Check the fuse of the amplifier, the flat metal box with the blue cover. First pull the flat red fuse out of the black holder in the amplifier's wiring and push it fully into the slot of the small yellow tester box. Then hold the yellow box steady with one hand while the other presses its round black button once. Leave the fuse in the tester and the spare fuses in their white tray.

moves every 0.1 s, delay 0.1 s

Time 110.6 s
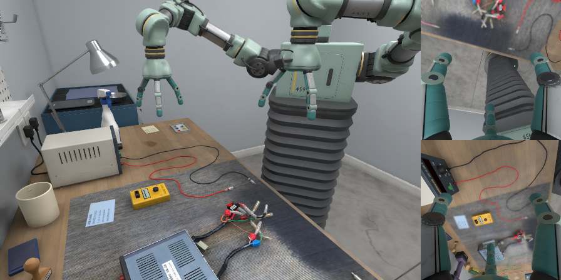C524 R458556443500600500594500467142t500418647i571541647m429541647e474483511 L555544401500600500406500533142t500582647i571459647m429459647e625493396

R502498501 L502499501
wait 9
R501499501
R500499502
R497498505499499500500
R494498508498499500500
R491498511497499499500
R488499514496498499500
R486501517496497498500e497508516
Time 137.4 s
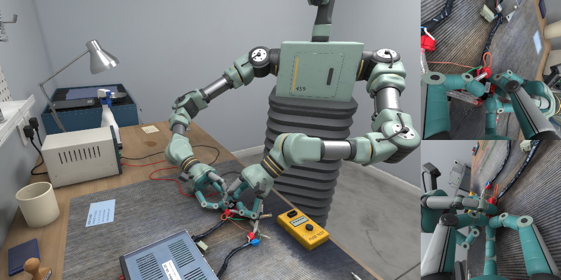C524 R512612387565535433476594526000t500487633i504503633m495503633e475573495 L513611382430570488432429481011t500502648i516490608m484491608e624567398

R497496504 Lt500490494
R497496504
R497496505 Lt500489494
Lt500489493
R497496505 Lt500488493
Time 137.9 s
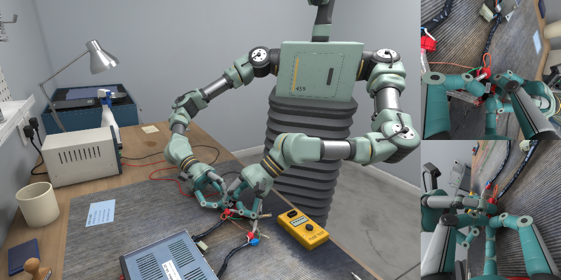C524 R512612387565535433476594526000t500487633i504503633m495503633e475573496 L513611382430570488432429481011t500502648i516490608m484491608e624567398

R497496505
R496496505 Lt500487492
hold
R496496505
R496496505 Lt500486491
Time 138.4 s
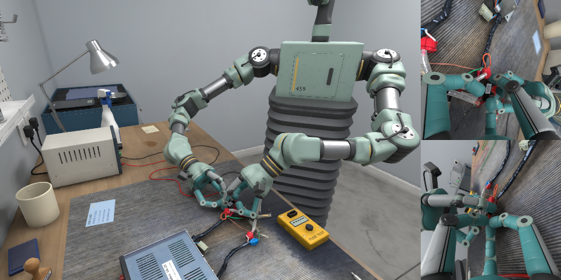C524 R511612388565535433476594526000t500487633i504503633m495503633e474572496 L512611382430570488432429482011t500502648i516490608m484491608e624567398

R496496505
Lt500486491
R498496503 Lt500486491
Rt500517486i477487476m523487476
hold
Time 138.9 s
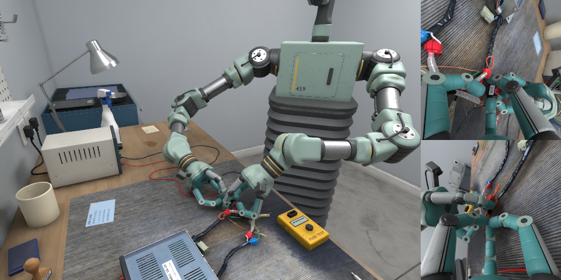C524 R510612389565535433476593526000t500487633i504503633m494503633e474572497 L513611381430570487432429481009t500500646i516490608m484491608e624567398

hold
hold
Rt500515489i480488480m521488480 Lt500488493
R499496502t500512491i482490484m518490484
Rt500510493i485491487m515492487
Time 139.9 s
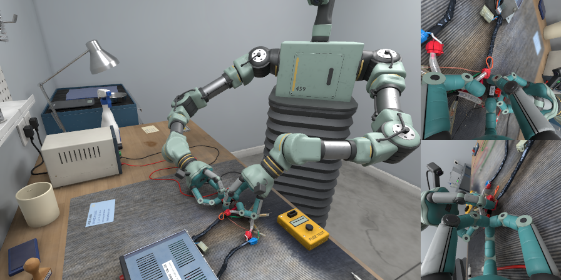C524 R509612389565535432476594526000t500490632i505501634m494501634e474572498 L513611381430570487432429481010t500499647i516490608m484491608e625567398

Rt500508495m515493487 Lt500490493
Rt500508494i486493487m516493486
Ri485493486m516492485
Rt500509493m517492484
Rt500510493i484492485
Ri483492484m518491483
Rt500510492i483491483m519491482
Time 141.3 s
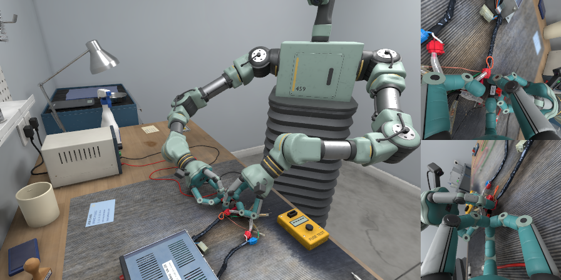C524 R509612390565535432476594526000t500491632i505501633m494502634e474572498 L513611382430570487432429481009t500500647i516490608m484491608e625567398

R498496505i478489477m523488476
Rt500514488i478488476m523488475
R498497505 Lt500488492
hold
R498496505
R499496505
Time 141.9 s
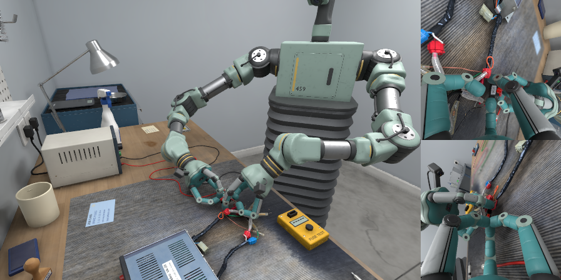C524 R508612390565535432476594526000t500491632i505502634m494502634e474572499 L513611382430570488432429481010t500501647i516490608m484491608e624567398

hold
Rt500515488i478489477m523489477
Lt500497498
Lt500499499
Lt500500501
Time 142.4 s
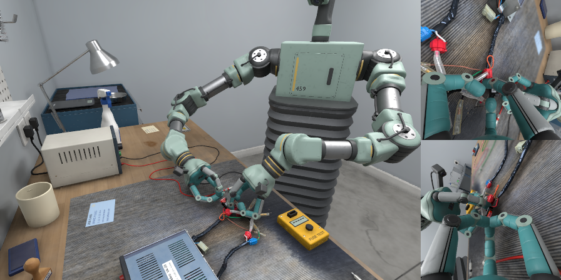C524 R508611392565535432476594526000t500491632i505501633m495501633e473571500 L514611382430571487432429481016t500490640i516490608m484491608e625568398

Lt500501502
Lt500503502
Rt500513489i480490480m521490479 Lt500503502
Rt500509492i485493485m516492485 Lt500508505
R501498501500500501500t500505496i490495491m511495491 L501496501t500505503
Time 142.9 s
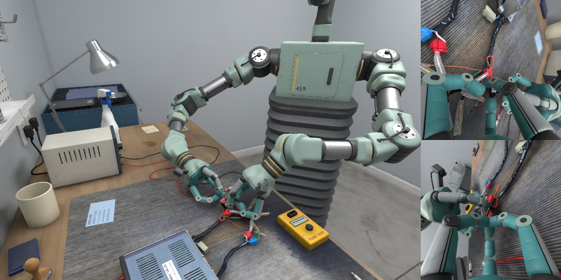C524 R508611391565535432476594526000t500491632i505501633m495501633e473571499 L514612382431571487432430481015t500491641i516490608m484491608e625567397

R502497500501500502500t500500499i496498496m505498496 L500490500t500506503
R503495499502500503500t500499500i499500498m502500498 L500482500t500506503
R503494499503500503500 L499478499t500507504
R503493499503500503500m502499497 L498476499t500506503
R504493498503499503500t500504497i493496494m507496493 L497476499t500505503
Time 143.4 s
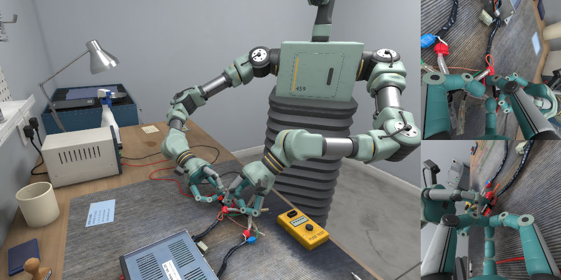C524 R508610391564538433474592527000t500489632i506501633m494501633e472569499 L513608381431571487432430481010t500499646i516490608m484491608e625565396

R504493498502500503500i493496494 L497478499
Rt500498501i503502500m498502500 L498485499t500499499
R502497500501500501500t500501502i502501501m499501501 Lt500497498
R501498501
Rt500503501i499500501
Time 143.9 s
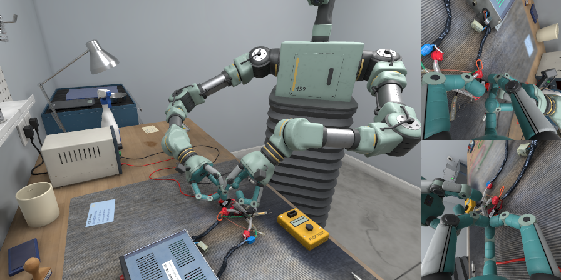C524 R509609390563542434470591530002t500489632i507502632m492502632e471567498 L512601380430571487432430481010t500502647i516490608m484491608e623561395

Rt500504500m501499500 L502498501t500499500
Rt500498503i498499500m502499500
Rt500484506
Ri498499499m503499499
hold
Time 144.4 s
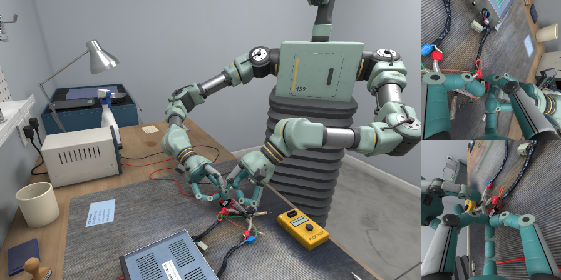C524 R509609390563542435470591530003t500487636i507502633m493502634e471567498 L512600381430571487432429481009t500500647i516490608m484491608e623561395

Rt500496501i498500499
Ri497500499
Rm503500499
hold
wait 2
R498499502500497500500 L504496503507499492500
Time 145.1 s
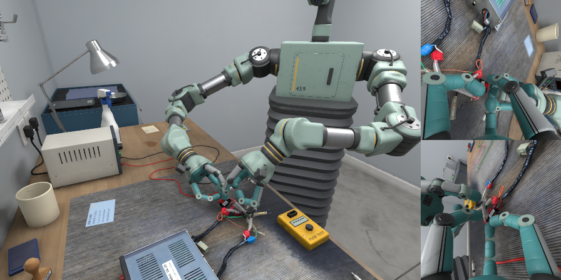C524 R509609390563542435470591530010t500475639i507502634m493502634e471567498 L512600380430571487432429481009t500500647i516490608m484491608e623561395

R493499504500494500500 L506493505513497483500
R490499506500492500500 L507489507518497476500
R488498507500491500500 L508490508519496473500
R489498507500491500500 L509489508519497473500
R489498506500491500500 L509489508518497475500
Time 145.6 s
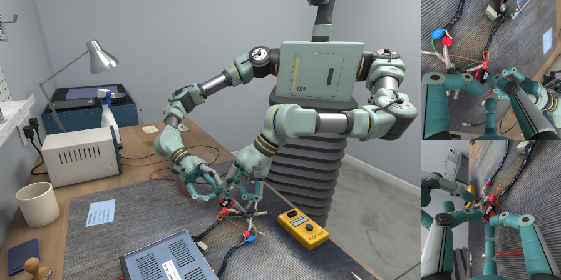C524 R505609392569542441468591528010t500475639i507502634m493502634e471566496 L514599383452588501417455466009t500500647i516490608m484491608e614549395

L507491506513498482500
hold
hold
L503498502
hold
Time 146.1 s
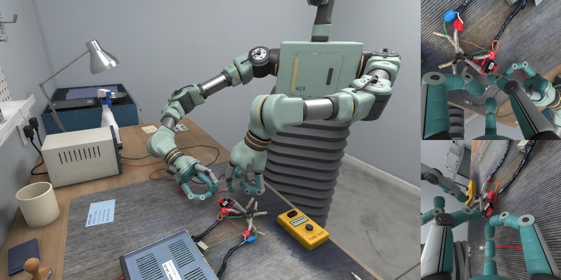C524 R503609393572542445466591525010t500475639i507502634m493502634e472566493 L516597384470594513411478460009t500500647i516490608m484491608e601539401

R501498501
hold
hold
R500498501
hold
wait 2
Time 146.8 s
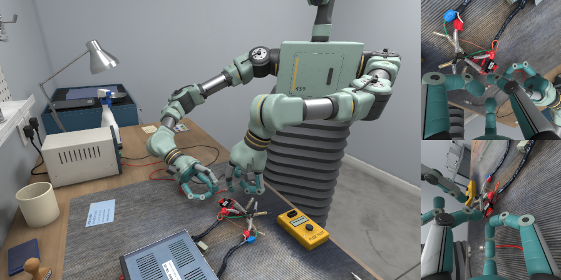C524 R502609393572542445466591526010t500475639i507502634m493502634e472566493 L516597385470594513411478460009t500500647i516490608m484491608e601539401

Lt500501500
Lt500512504i503498511m497498511
Lt500537508i517490531m482490531
Lt500559505i540477537m459477537
Lt500563497i548472525m451472525
Lt500543494i535480509m465480509
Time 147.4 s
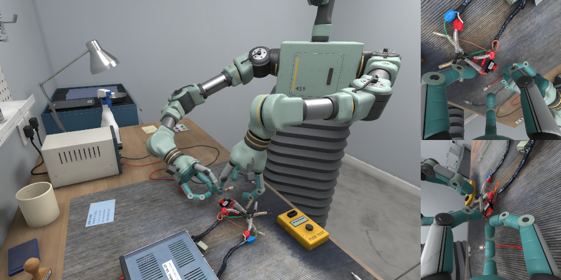C524 R502609393572542445466591526010t500475639i507502634m493502634e472566493 L516597385470594513411477460080t500546655i542476644m458476644e601539401

Lt500525493
Li508496499m493496499
hold
Lt500497499i498501499m502501499
Lt500490503i488507504m512507504
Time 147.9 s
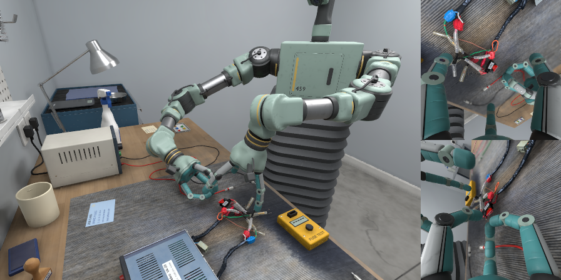C524 R502609393572542445466591526010t500475639i507502634m493502634e472566493 L516597385470594513411477460142t500581647i571459647m430460647e601539401

Lt500477506i482510505m518510505
Lt500477505i482510504m518510504
Li482510503m518510503
Lt500491500i482510501m514508501
Lt500492500i482510500m511506500
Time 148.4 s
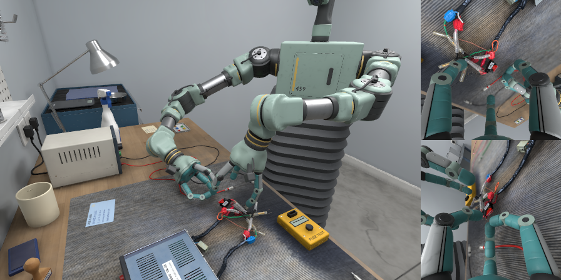C524 R502609393572542445466591526010t500475639i507502634m493502634e472566493 L516597385470594513411477460093t500555653i547473652m453473652e601539401

Lt500492499i484510499m507504499
Lt500491498i488507498m505503498
Lt500491497i491505497m504503498
Lt500491496i494503497m504503498
Lt500491496i495503497m505503498
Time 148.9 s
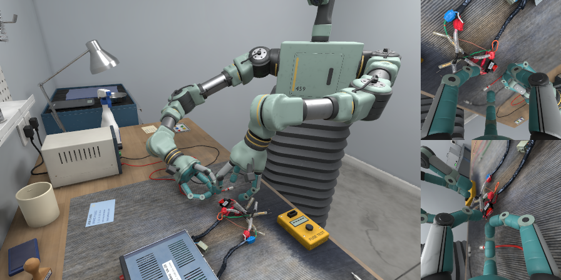C524 R502609393572542445466591526010t500475639i507502634m493502634e472566493 L516597385470594513411477460060t500541650i526485650m464479650e601539401

Li496503497m505503497
Li497502498m505502497
hold
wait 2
L503498502
hold
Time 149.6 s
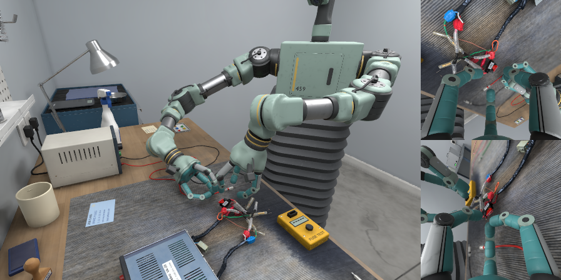C524 R502609393572542445466591526010t500475639i507502634m493502634e472566493 L516597385470594513411477460046t500534647i522488647m471483646e601539401

hold
hold
L500502503
L498506504500501499500
L495511506
L493514507500502499500
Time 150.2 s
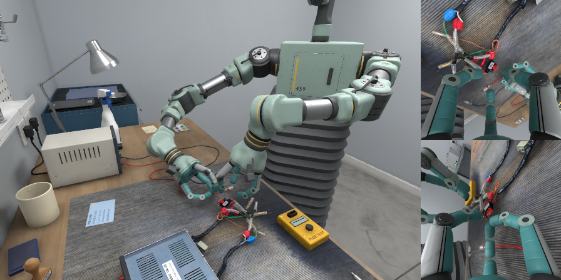C524 R502609393572542445466591526010t500475639i507502634m493502634e472566493 L516597385470594513411478460046t500534647i521488647m471483646e600539402

L492516507500502499500
L493516507500502499500
L495517506
L498517504
L500516503
